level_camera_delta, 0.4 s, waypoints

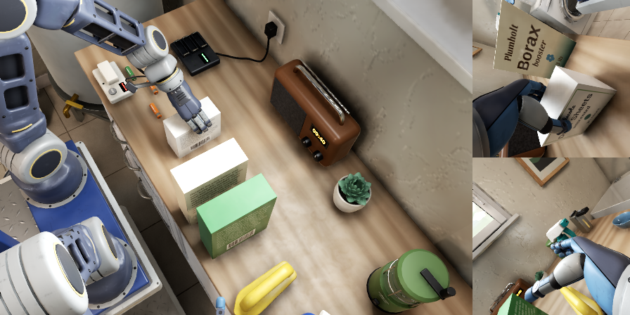R 47 721 74, 37 -9 93, 93 10 -36, 81, tips 13 -10 103, 18 89 104, 3 90 105, -11 90 102. L -73 870 544, 25 95 17, -55 -1 84, 54, tips 13 -6 105, 18 -73 105, 3 -73 105, -11 -73 102. Camera 964, 3 89 45, 100 -4 0

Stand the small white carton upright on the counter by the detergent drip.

R500500500500500500500 L501473499501500499486t500483498i500510500m500506499r501501500
